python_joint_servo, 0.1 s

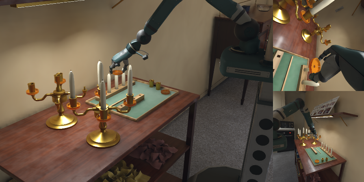R joints -16 44 101 -10 -34, 671 171 970, 29 -27 -92, 73 68 3, 33, tips 15 14 124, 16 80 125, 6 45 63. Torso joints 735. Base. Camera 36 1520 1503, 33 -86 -40, -93 -37 2
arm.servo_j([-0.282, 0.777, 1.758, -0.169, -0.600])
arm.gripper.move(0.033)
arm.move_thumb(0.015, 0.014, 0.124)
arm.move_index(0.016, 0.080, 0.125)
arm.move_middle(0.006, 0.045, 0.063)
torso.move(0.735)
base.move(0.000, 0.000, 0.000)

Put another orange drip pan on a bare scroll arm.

arm.servo_j([-0.364, 0.789, 1.637, -0.067, -0.577])
arm.gripper.move(0.018)
arm.move_thumb(0.016, 0.028, 0.122)
arm.move_index(0.017, 0.066, 0.123)
